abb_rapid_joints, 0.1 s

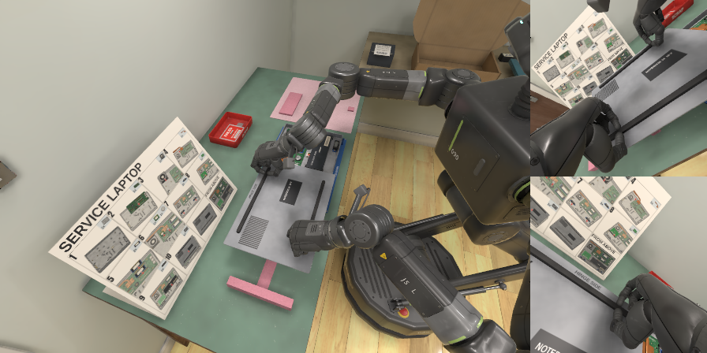R joints 98 20 -86 85 48 -90 86, 634 -82 68, 5 -2 -100, 92 -38 5, 0, tips 18 35 107, 19 56 108, 6 45 63, -10 43 56, -22 42 51. L joints 87 51 -73 112 61 -67 39, 548 167 67, 5 -2 -100, -92 38 -5, 0, tips 18 -35 107, 19 -55 109, 7 -45 63, -10 -42 56, -22 -42 51. Torso joints 182. Base. Camera 637 473 697, 0 -66 -76, -100 3 -3
T_ROB_R: MoveAbsJ [97.8,20.2,-86.1,84.7,48.2,-90.0,85.6], vmax, fine, tool0;
T_ROB_R: g_MoveTo 0.1;
T_ROB_R: Set_thumb [17.6,35.3,106.6];
T_ROB_R: Set_index [19.0,55.6,108.4];
T_ROB_R: Set_middle [6.3,45.2,62.7];
T_ROB_R: Set_ring [-10.0,43.0,55.8];
T_ROB_R: Set_little [-21.9,41.8,50.6];
T_ROB_L: MoveAbsJ [87.3,51.5,-73.4,111.5,60.8,-67.4,39.3], vmax, fine, tool0;
T_ROB_L: g_MoveTo 0.0;
T_ROB_L: Set_thumb [17.7,-35.0,106.8];
T_ROB_L: Set_index [19.0,-55.1,108.7];
T_ROB_L: Set_middle [6.7,-44.6,62.7];
T_ROB_L: Set_ring [-10.4,-41.9,56.3];
T_ROB_L: Set_little [-21.8,-42.1,51.4];
Set_torso [182.4];
Set_base [0.0,0.0,0.0];

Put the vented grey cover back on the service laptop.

T_ROB_R: MoveAbsJ [97.3,29.8,-85.8,93.8,48.9,-90.0,85.0], vmax, fine, tool0;
T_ROB_R: g_MoveTo 0.3;
T_ROB_R: Set_thumb [20.6,59.3,89.5];
T_ROB_R: Set_index [23.8,32.7,89.4];
T_ROB_R: Set_middle [6.3,44.5,62.4];
T_ROB_R: Set_ring [-10.2,43.3,55.7];
T_ROB_R: Set_little [-21.1,41.0,51.2];
T_ROB_L: MoveAbsJ [87.8,45.0,-74.6,114.8,56.4,-72.3,48.1], vmax, fine, tool0;
T_ROB_L: g_MoveTo 0.5;
T_ROB_L: Set_thumb [20.8,-59.8,88.8];
T_ROB_L: Set_index [24.0,-32.1,89.5];
T_ROB_L: Set_middle [6.7,-44.6,62.6];
T_ROB_L: Set_ring [-10.6,-42.1,56.1];
T_ROB_L: Set_little [-21.4,-42.2,51.2];
Set_base [0.1,0.1,0.0];
